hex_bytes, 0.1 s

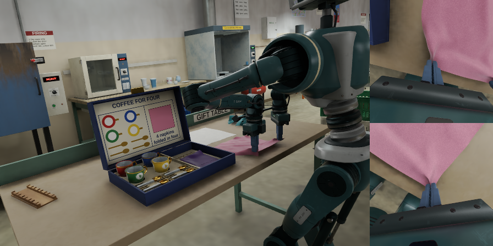R 411 415 1222, -1 100 0, 0 0 100, 2. L 264 415 1100, -1 100 1, 70 0 71, 2. Base. Camera 449, -2 24 97, 100 10 0

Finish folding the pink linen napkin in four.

7F07F480E800800800FE47F180280C800800800FFF800800800
